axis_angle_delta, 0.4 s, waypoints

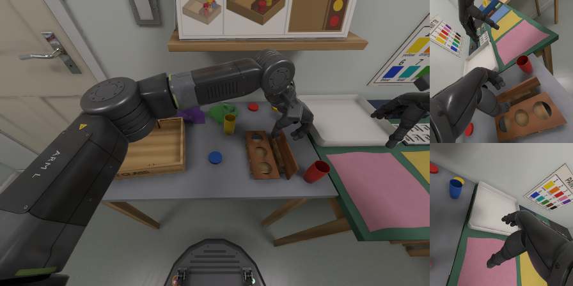R 447 -470 172, 0 0 -100, 94 -34 0, 96, tips 15 -12 123, 21 106 124, 4 106 125, -13 107 122, -28 104 102. L 461 -223 126, 0 1 -100, -9 100 1, 40, tips 15 -19 124, 24 -74 125, 6 -74 125, -10 -40 66, -22 -39 59. Base. Head 0 42. Camera 161 -4 472, 62 0 -79, 0 -100 0

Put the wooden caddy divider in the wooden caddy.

right position: 0.0 0.0 -0.1
left position: 1.0 -1.9 -4.2; rotation: -0.02 -0.07 -1.00 3.9; gripper: 4.0; thumb: 0.0 0.0 0.0; index: 0.0 0.0 0.0; middle: 0.0 0.0 0.0; ring: 0.0 0.0 -0.1; little: 0.0 0.0 0.1
base: 0.0 0.0 0.0
